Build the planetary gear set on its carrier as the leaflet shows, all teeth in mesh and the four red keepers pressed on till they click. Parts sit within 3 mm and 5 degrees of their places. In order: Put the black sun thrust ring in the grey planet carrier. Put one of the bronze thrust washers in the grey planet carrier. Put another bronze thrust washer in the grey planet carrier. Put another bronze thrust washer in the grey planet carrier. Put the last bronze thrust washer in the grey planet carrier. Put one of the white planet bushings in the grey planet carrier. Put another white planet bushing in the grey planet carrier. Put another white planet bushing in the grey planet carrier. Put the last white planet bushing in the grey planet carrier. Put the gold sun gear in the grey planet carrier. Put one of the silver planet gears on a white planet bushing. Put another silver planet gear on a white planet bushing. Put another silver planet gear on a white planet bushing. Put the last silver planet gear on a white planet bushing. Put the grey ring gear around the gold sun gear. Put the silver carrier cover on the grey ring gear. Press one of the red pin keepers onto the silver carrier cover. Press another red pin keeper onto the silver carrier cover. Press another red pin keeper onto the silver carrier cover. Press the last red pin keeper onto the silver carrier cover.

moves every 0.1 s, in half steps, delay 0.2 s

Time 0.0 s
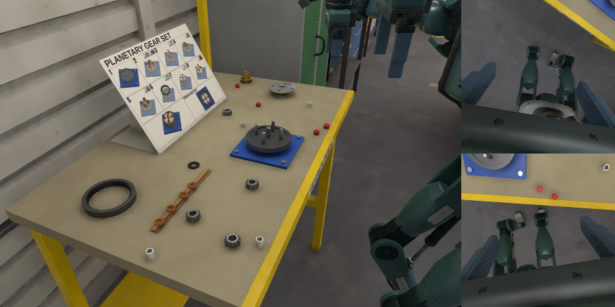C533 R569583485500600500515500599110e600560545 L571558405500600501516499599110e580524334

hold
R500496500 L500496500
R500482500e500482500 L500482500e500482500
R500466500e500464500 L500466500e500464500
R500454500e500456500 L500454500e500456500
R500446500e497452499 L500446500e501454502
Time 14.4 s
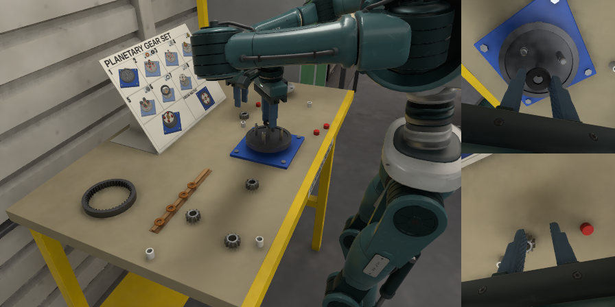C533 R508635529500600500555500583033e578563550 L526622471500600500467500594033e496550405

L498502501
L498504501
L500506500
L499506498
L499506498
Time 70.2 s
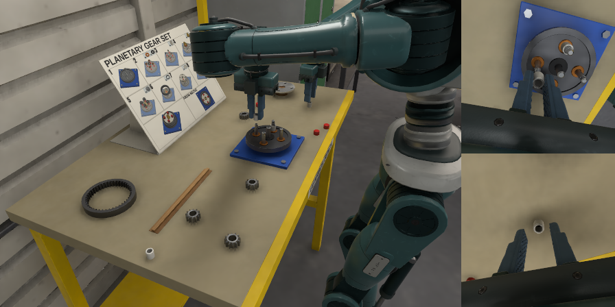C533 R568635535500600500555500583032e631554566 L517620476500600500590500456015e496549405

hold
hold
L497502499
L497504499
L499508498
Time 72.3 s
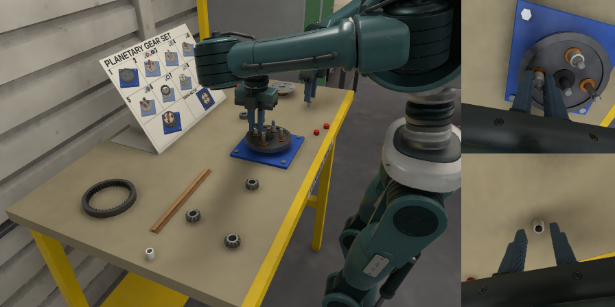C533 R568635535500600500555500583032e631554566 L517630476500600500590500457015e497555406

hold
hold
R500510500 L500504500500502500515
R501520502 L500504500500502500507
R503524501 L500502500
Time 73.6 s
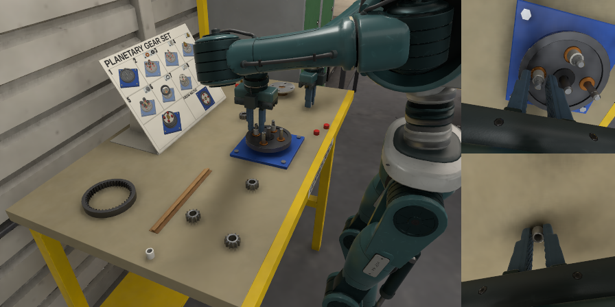C533 R569641535500600500555500583015e630556565 L517627475500600500590500456022e496551405

L474466455498498501510
L463484438
L456500424500500500500
R498490496 L450508415e496488411
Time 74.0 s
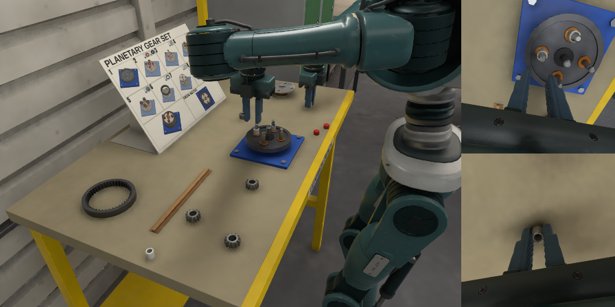C533 R569641535500600500555500583015e630556565 L512618468500600500590500456027e494547394

R495480489 L448512412
R481472469 L447514410
R466468448 L450516411
R453466432 L448514412
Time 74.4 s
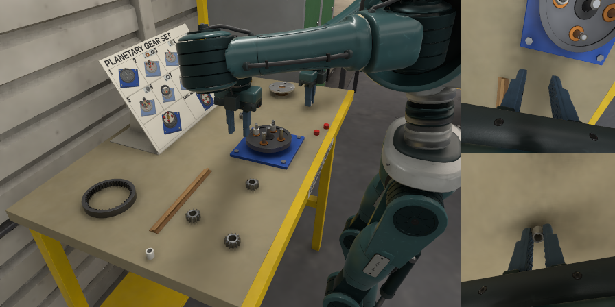C533 R568639534500600500555500583015e628556566 L501620449500600500590501456032e495546374

R451470422 L448514412
R449470418e408518489 L448514412
R446470417 L447514410e528490430
R446470417 L447512410
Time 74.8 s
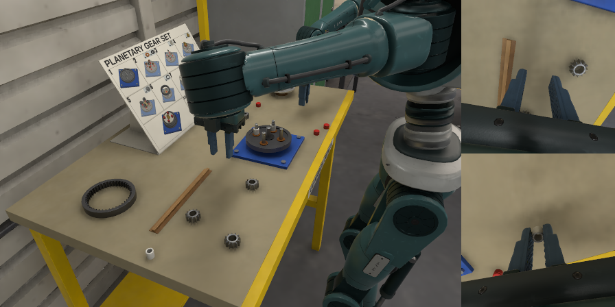C533 R558632518500600500555500583015e611560564 L490623430500600500590500456032e500546356

R449470418 L447512410
R449470418 L447514410
R448472416 L447514410
R446472417 L447514410
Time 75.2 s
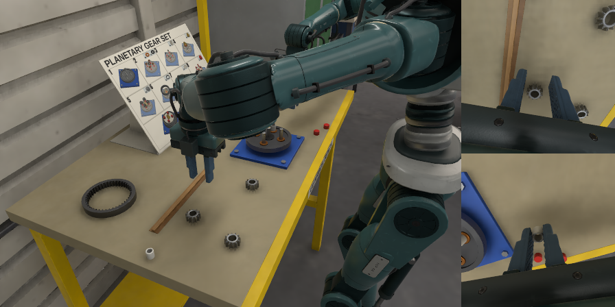C533 R547625500500600500555500583015e590564557 L479626410500600500590500456032e507545343

R446470417 L447514410
R449470418 L449512414e518496478
R450472420 L450512415e513494485
R453480427 L456514424
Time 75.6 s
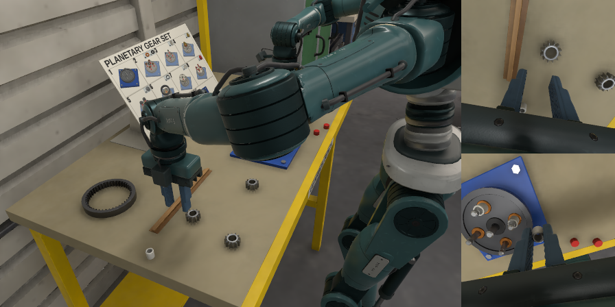C533 R535619482500600500555499583015e571564544 L467629390500600500590500456032e512545336

R459490433 L462516436
R468506449 L474516457
R475520463 L484514477500500500500
R485528478 L493512490
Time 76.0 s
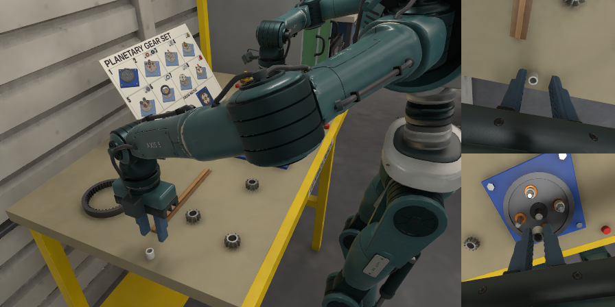C533 R525615467500600500555499583015e559563531 L458632374500600500590500456032e514546334

R493528490 L498508496
R499520498 L500504500
R500512500
hold
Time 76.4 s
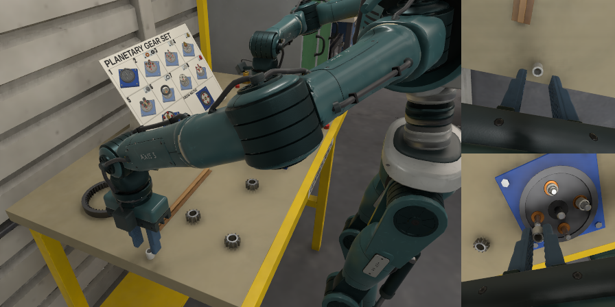C533 R522621463500600500555500583015e558566528 L457634372500600500590500456032e513546335

hold
hold
hold
R500504500
R500508500
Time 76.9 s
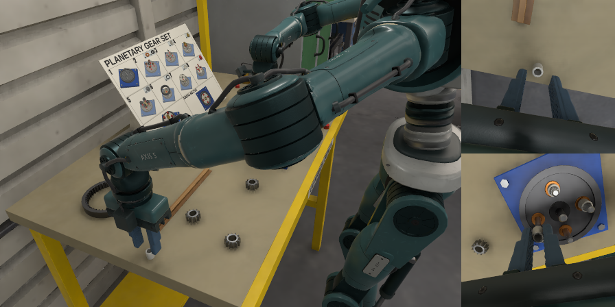C533 R522622463500600500555500583015e558566528 L457634372500600500590500456032e513546335

R500510500
R500510500
R500510500
R500512500
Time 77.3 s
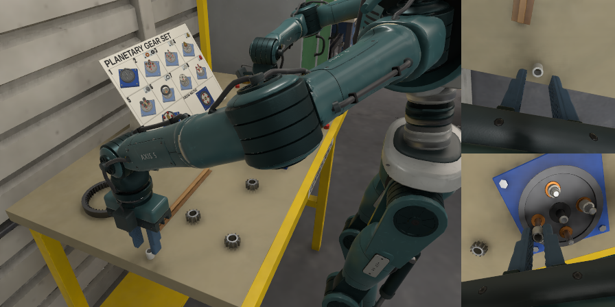C533 R522624463500600500555500583015e559567528 L457634372500600500590500456032e513546335

R500512500
R500510500
R500512500
R500512500
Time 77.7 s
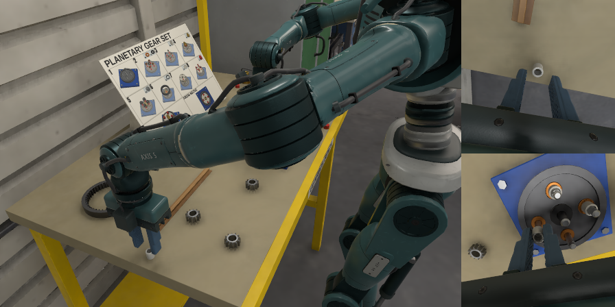C533 R522626463500600500555500583015e559568528 L457634372500600500590500456032e513546335

R500512500
R500510500
R500510500
R500512500
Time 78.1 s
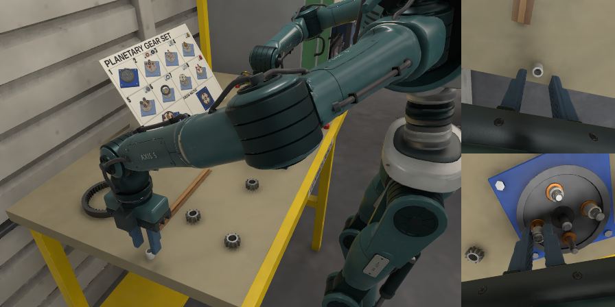C533 R522629463500600500555500583015e559569527 L457634372500600500590500456032e513546335

R500512500
R500510500
R500508500
R500506500
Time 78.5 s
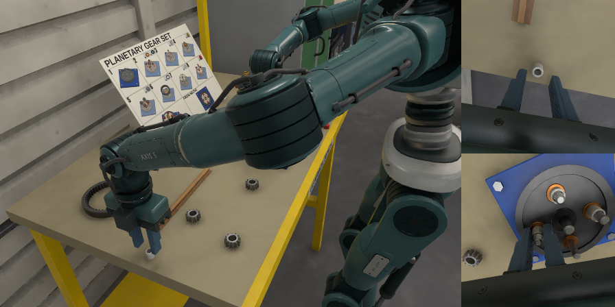C533 R522631463500600500555500583015e560570527 L457634372500600500590500456032e513546335

hold
hold
R500502500500500500514 L500510504
R500502500500500500507 L501520506
L500526504
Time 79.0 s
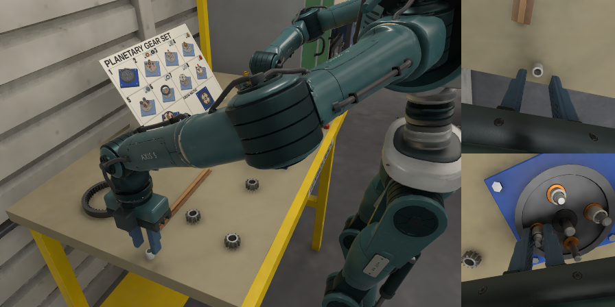C533 R522632463500600500555500583015e560570527 L457634372500600500590500456032e513547335

L500524500
L500518500
R500496500 L500512500500500500476
R500488500
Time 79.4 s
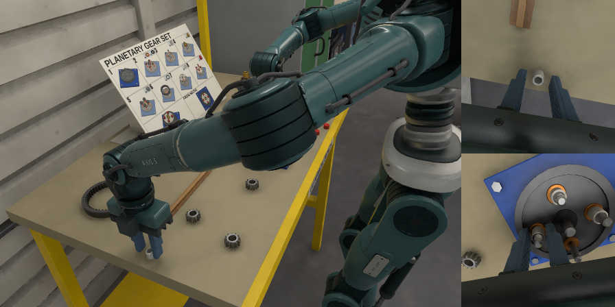C533 R522632463500600500555500583022e560571527 L457640373500600500590500456032e512548337

R500474500
R500454500
R502440504
R499440516
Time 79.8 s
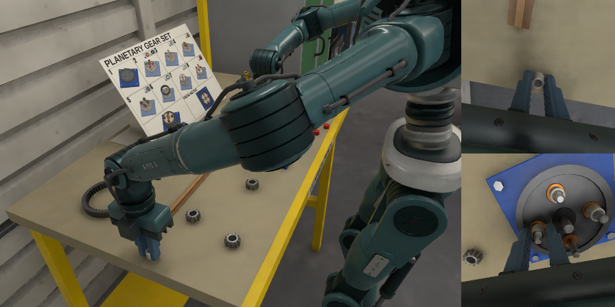C533 R522628463500600500555500583022e559568528 L457641373500600500590500456015e512549337

R500450531500502500500
R498464555
R496482573501504502518
R493496590504504503500 L501488502
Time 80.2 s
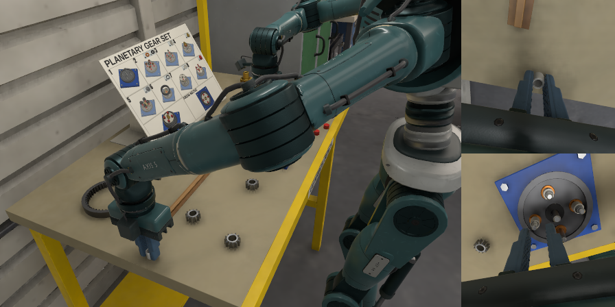C533 R522616468499600500556500583022e561562534 L457641373500600500590500456015e512549337

R493506599504504503500 L505474506
R495508603504506503500e555500553 L518464523
R494508605504506503500 L536462542
R494510605504506505500 L550468562
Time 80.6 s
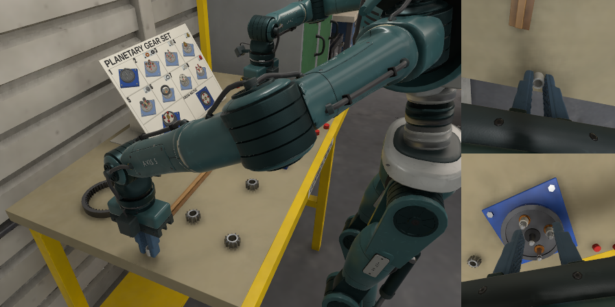C533 R521615488497600502558500581040e571560546 L458637374500600500590500456015e513547335

R494510605504508505500 L563478574
R493510604504508505500 L566484579e488492512
R493510604504506505500 L567486583
R494508605504506503500 L567488583
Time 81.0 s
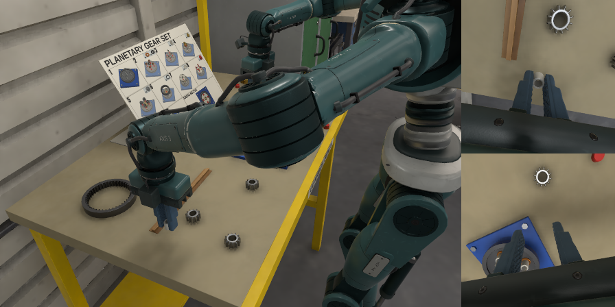C533 R519617511495600505563499578040e582559555 L469631388500600500590500456015e513545336

R494508605504506503500 L568488580
R494508605504506505500 L569488582
R495508603504506505500 L566488581
R493508604504506505500 L566488581e466502554
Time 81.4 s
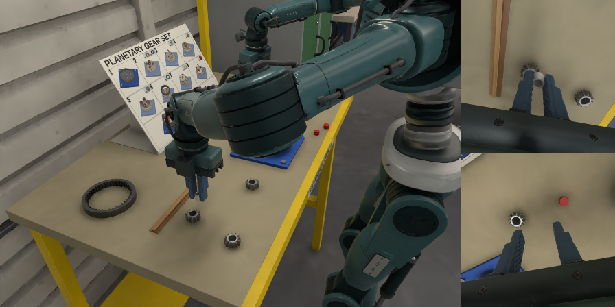C533 R518619533493599508566499575040e591557559 L484628407500600500590500456015e508546342

R493510604504506505500 L566486581e465498564
R494510605504506505500 L569486582
R494508605503508505500 L569488582
R494508601503508505500 L566488581
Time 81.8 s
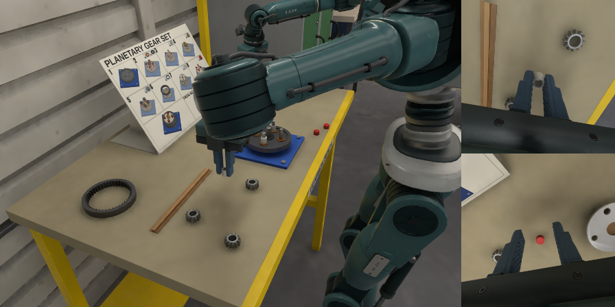C533 R516622556490599511569499572040e595556561 L499625425500600500590500456015e500546355

R495508603504506505500 L566486581
R494508601504504503500 L566486579e480502596
R495508598504504503500 L566486581500500500500
R495508585504504503500 L566488579
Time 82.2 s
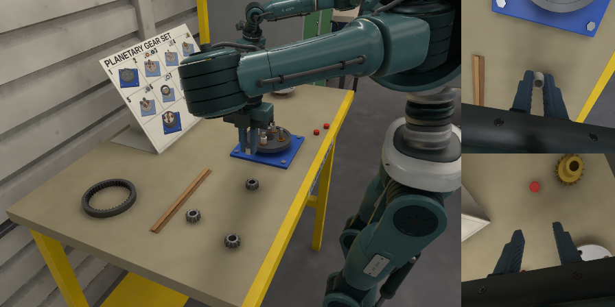C533 R515624579488598513573500568040e594557561 L513622442500600500590500456015e495548375

R494510570504504503500 L565490577
R494512547 L555492567
R496514529 L545494556
R497512512 L532502538
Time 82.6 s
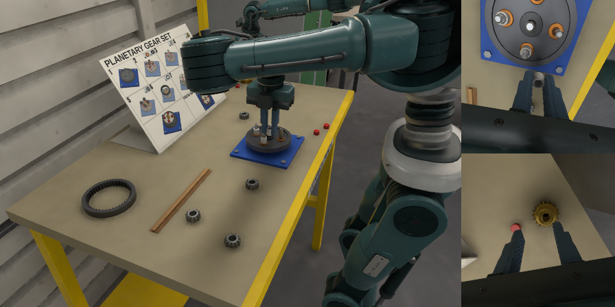C533 R514626597486598515575500566040e588558558 L528619460500600500590500456015e494550396

R499508503 L520508523
L508510512
R499502498 L502508504
hold
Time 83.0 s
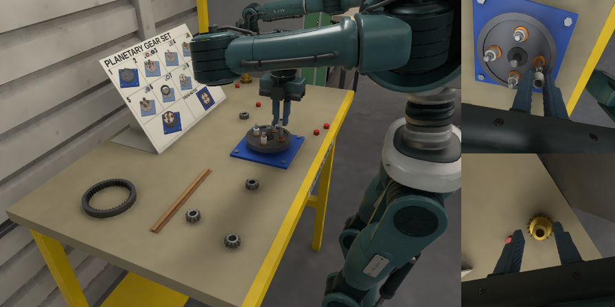C533 R514628599486598516575500566040e586559557 L534620467500600500590500456015e496552404

L499502498
hold
hold
L500500500
L500502500
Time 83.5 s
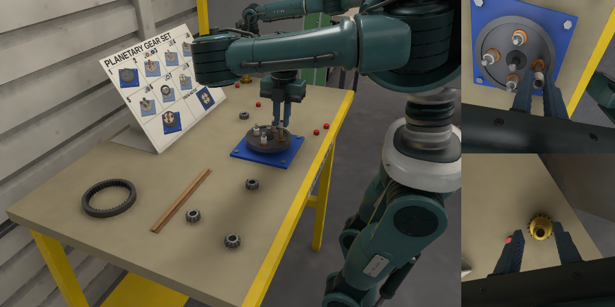C533 R514628599486598516575500566040e586559557 L534621467500600500590500456015e496552404

L501506502
L501510502
L500510500e501500502
L500512500e501500502
L500512500e501502502
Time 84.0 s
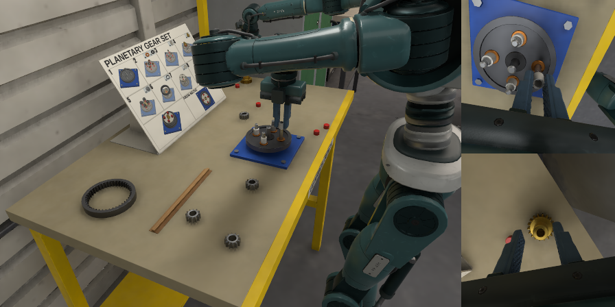C533 R514628599486598516575500566040e586559557 L534623467500600500590500456015e496553404

L500512500
L500510500
L500510500
L500512500
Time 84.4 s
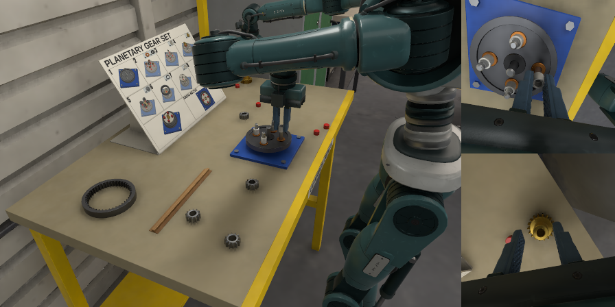C533 R514628599486598516575500566040e586559557 L534625468500600500590500456015e497554404

L500512500
L500510500
L500510500
L500510500
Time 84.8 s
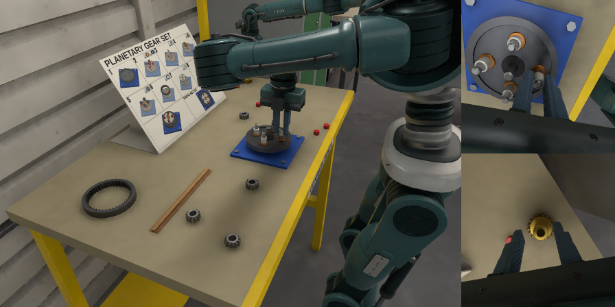C533 R514628599486598516575500566040e586559557 L534628467500600500590500456015e497555404

L500512500
L500512500
L500508500
L500506500
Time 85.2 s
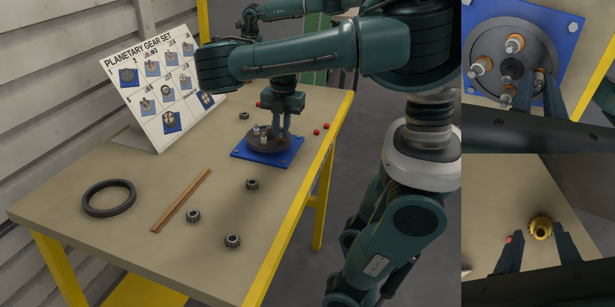C533 R514628599486598516575500566040e586559557 L534630467500600500590500456015e497557405

hold
hold
R505510497 L500502500500500500514
R508520494 L500502500500500500507
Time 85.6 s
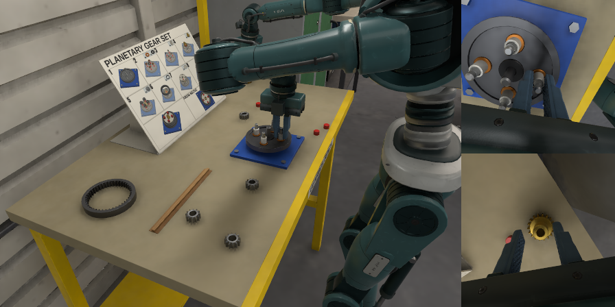C533 R514628599486598516575500566040e586559557 L534631468500600500590500456015e497557405

R507526496
R502524499
R500520500
R499518498 L499498498
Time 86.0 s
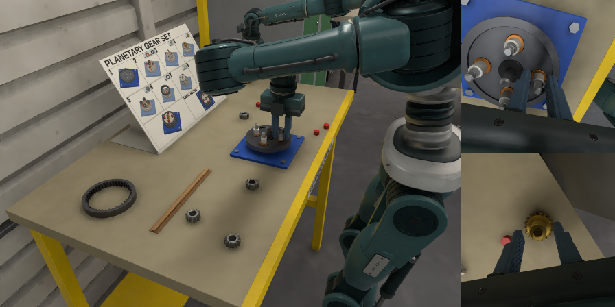C533 R515633598486598516575500566040e587561557 L534631468500600500590500456022e497557405

R500514500 L499488498
R500510500500500500473 L499474498
L498458496
L495448489
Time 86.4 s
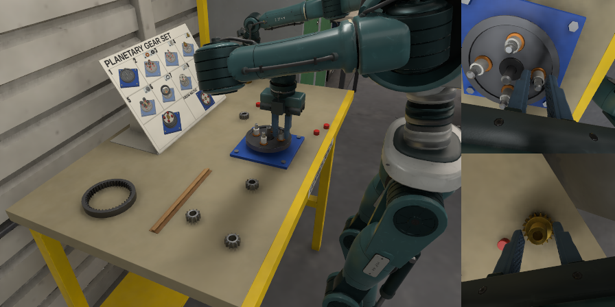C533 R515636598486598516575500566040e586562556 L534628467500600500590500456022e497556404

L488454470
L481466452500500500527
L474486433
L468502420e493484412
